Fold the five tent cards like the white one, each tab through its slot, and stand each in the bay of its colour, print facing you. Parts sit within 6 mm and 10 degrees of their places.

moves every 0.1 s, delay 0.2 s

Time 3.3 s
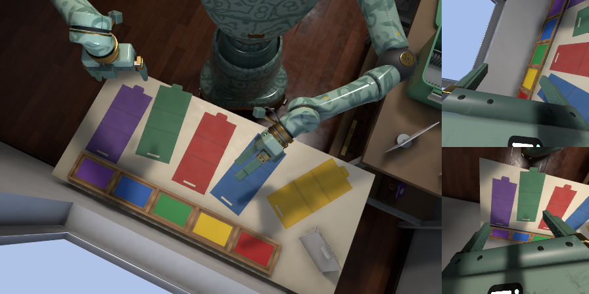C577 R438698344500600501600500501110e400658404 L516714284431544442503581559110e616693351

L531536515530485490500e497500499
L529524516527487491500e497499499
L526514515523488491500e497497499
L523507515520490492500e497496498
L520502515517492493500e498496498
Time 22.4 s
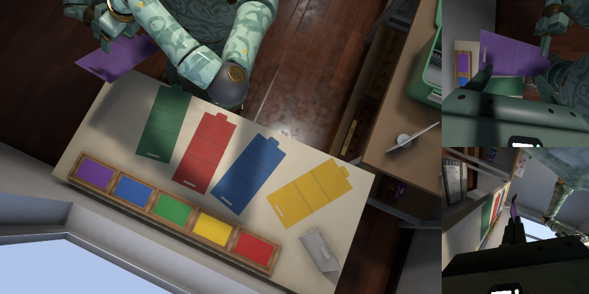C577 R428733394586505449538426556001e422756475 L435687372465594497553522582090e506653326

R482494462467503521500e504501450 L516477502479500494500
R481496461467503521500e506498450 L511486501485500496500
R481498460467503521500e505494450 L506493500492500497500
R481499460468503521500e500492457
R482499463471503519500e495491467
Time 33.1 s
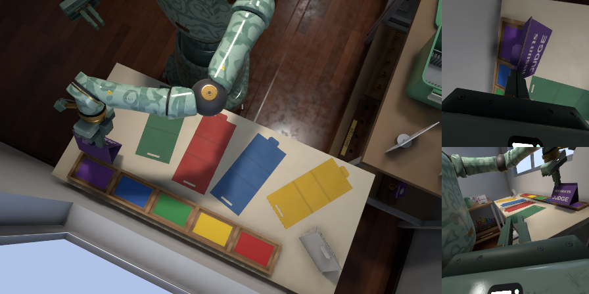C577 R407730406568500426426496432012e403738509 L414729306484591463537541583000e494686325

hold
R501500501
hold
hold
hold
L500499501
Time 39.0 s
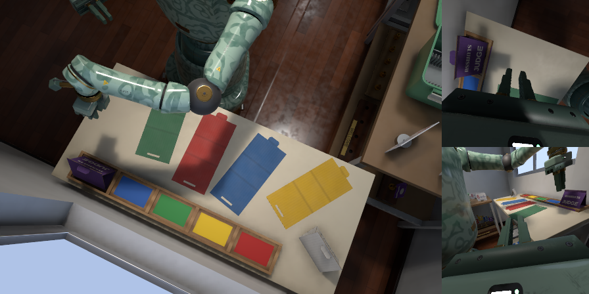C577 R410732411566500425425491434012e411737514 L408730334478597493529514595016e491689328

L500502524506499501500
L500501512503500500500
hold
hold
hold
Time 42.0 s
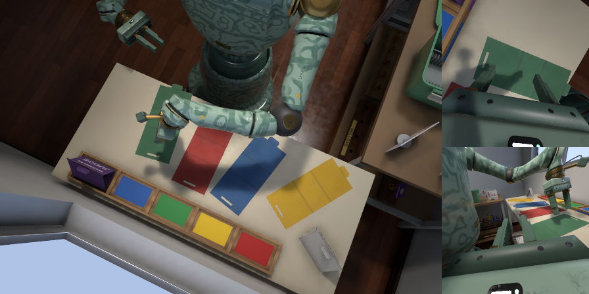C577 R454735389578500437438487423024e439736490 L452754325454589506513500599080e548714321

R512507508498499502500e514499504 L499518500500500502500
R512507508498499502500e513498504 L501511501500501501500
R512508508499499503500e512498504 L502504505500504500500
R512509507499499503500 L503504510500507500500
R511510505498499504500 L505504516500511500500
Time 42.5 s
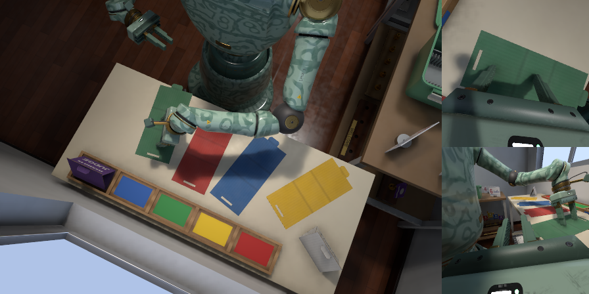C577 R461740394579501439440481422024e447735493 L451762326450586508515500599079e550720324

R510511503498500505500 L507504521500515499500
R509513501499501506500 L507504524500517499500
R508514499499501507500 L507504526500519499500
R507514497499501509500e515503496 L508504527500520499500
R505514496499501509500 L508504526500519499500
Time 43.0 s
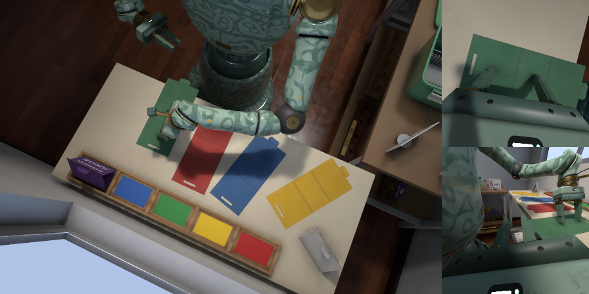C577 R466746395578507438442473424024e454735494 L454762336454586520541500591079e551720324

R504513496499502508500 L507503527501519499500
R503512496500502507500 L507503526501519499500
R502508496500501505500 L506503522500515499500
R501505498500501504500 L504503517501511499500
R501503499 L503503510501507499500
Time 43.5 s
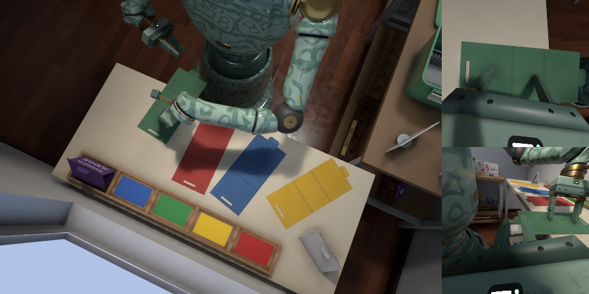C577 R468753393575516436444464425024e460736491 L457762348463587533567501574079e549720324

hold
hold
hold
Re494499503
Re480494508
Re470489512
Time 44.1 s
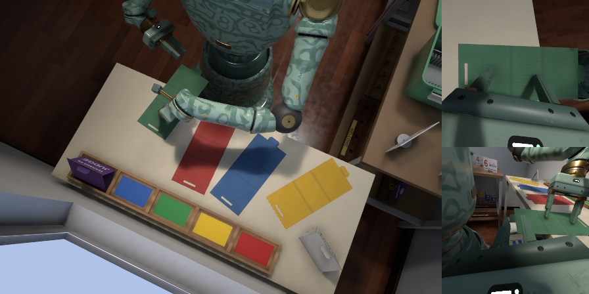C577 R468754392574518435444463426024e461736491 L458762350465587536572501570080e549720324

R500499501499500500500e466487511
Re466487508
R500501500494498503500e475492504
R500505500480495510500
R501509500468493516500
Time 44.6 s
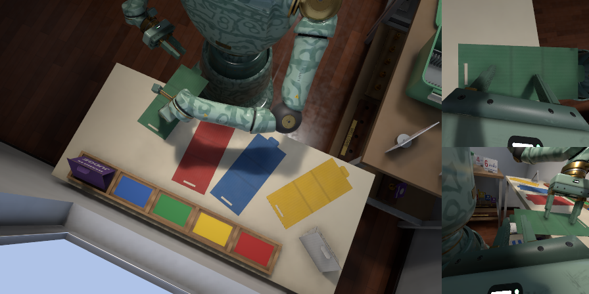C577 R469754392574517435445461426024e444731496 L458762350465586536572501570080e549720324

R502509500464492518500
R502509501464491519500e514518483
R503510501464491519500e512518481
R506511499465492518500e511516481
R511511494469495518500e518514481
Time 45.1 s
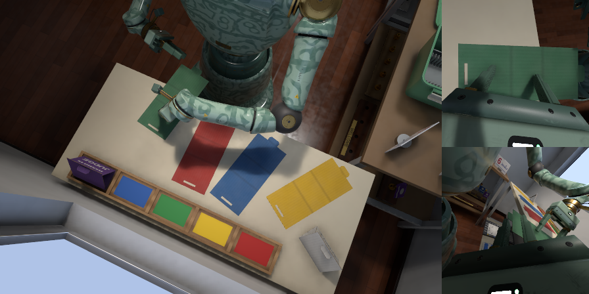C577 R469759393580503440473412460024e451739489 L458762350465586536572501570080e549720324

R516510489477499516500
R520506485487500509500
R520502485496500503500
R517500488
R511499492500500501500
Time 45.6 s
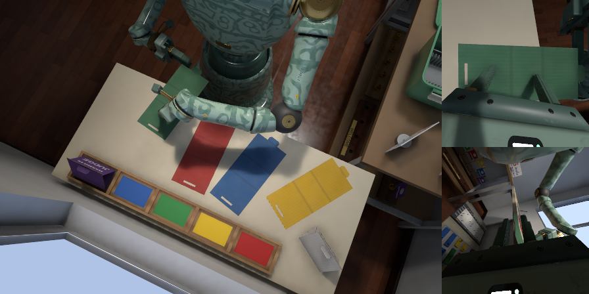C577 R477763387583499445499400501024e461745480 L458762350465586536572501570080e549720325

hold
hold
hold
R500500500
R500500500500500500476
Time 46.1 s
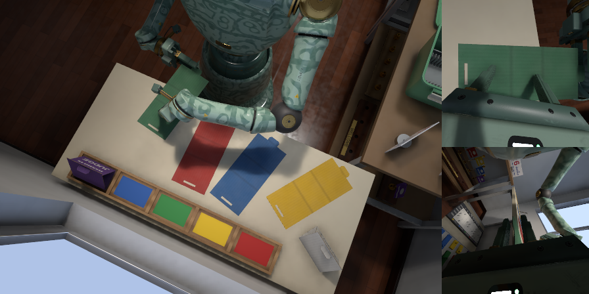C577 R481763384583499445500400501024e463745479 L458762350465586536572501570080e549720325

hold
hold
hold
R500500500501500499500
R500499500508500495500e499500501
R500497500517500489500
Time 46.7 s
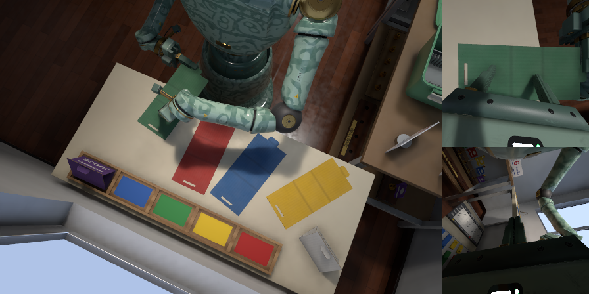C577 R481763384583499445500400501000e463745479 L458762350465586536572501570080e549720325

R499496499527500482500
R499495499534500477500e480498506
R498495498537500475500e479498505
R497495497538500475500e476497504
R497495496538500474500e474497502
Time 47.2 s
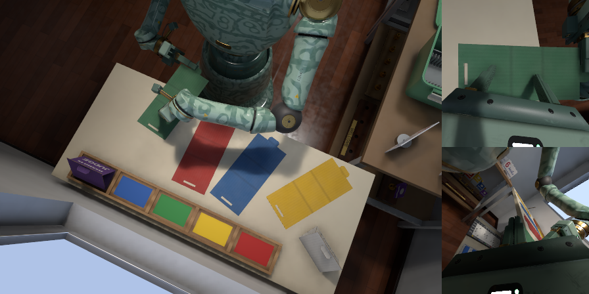C577 R481761384583499444471414457000e455745482 L458762350465586536572501570080e549720324

R496497496538500474500e474497501
R496498496536500476500e475497500
R497498496532500479500e477497499
R497499496526500483500e482498498
R498500497521500487500e486498498
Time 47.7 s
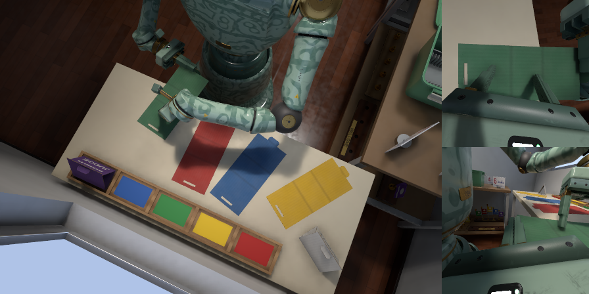C577 R479760382583499444445482418000e442743482 L458762350464586536571501570080e549720324

R498500498512500493500
R499500499504500498500
hold
hold
R501500501490500508524
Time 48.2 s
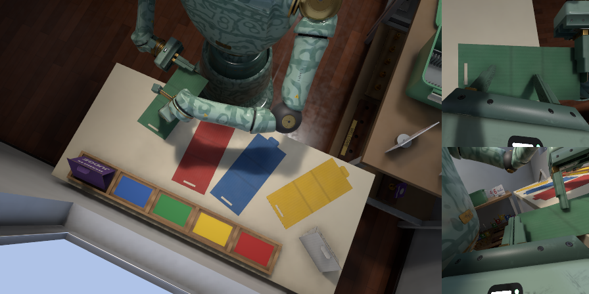C577 R479759381583499444445513418000e438742481 L458762350464586536571501570080e549720324

R501500503479500515500
R498501507470500520500e518501504
R494502511465500524500e521500505
R491503513462500526500e521500505
R491503512462500526500e520500503
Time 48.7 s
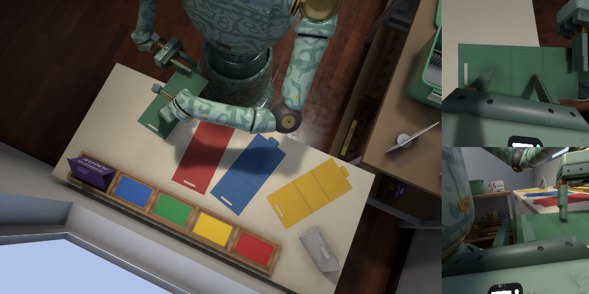C577 R478760383583499444446472421024e445742483 L458762350464586536571501570080e549720324

R493504510462500526500e520501500
R496504508462500525500e521503497
R498505505464500524500e521504494
R499504501468500521500e518505492
R497503496475500517500e510507489
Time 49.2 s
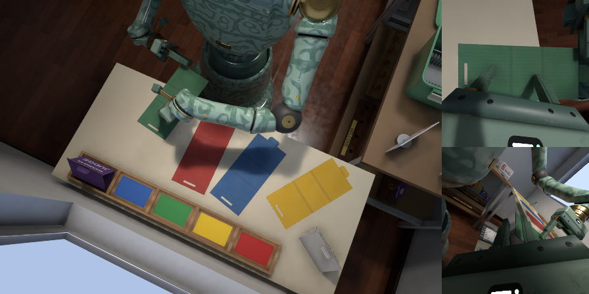C577 R474762389583499444477409467024e456743483 L458762350464586536571501570080e549720324

R494502490483500512500e502509486
R490501483491500506500e495510483
R490500479498500502500e490511481
R492500482e490509484
R494500487e493506489
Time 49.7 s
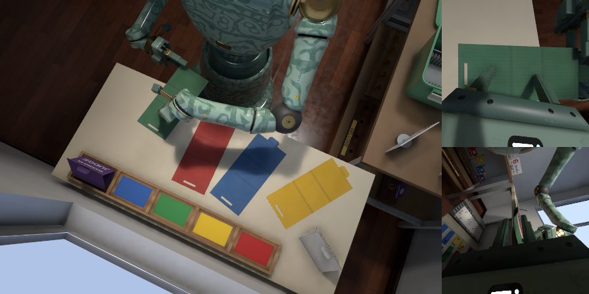C577 R471763383583499444499400501024e457748475 L458762350464586536571501570080e549720324

R497499494500500500500e497502494
hold
R500500500
hold
R500500500500500500476 L501500502500500499510
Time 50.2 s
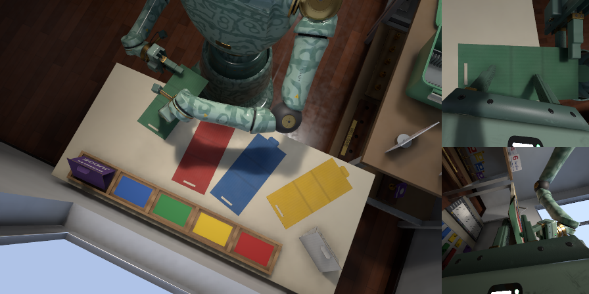C577 R469763379583499445500400501024e455750472 L458762350464586536572501570080e549720324

L504484502499499499500
L506463501497499499500
L508446500496498499500
R500498501 L510437501496497499500
R500492502497500502500 L511434501496497498500
